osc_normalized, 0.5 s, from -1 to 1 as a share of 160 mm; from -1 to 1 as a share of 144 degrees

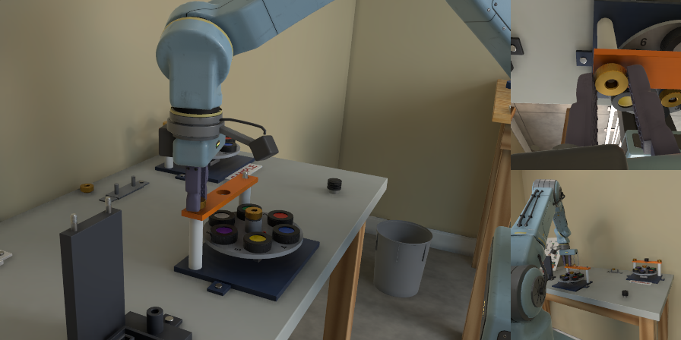R 550 332 111, 0 0 -100, 27 -96 0, 23. Base. Camera 224 867 367, 39 -86 -32, -90 -43 5

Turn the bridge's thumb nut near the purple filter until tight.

[0.063, -0.023, 0.005, 0.003, 0.000, -0.438, 0.64, 0.000, 0.000, 0.000]
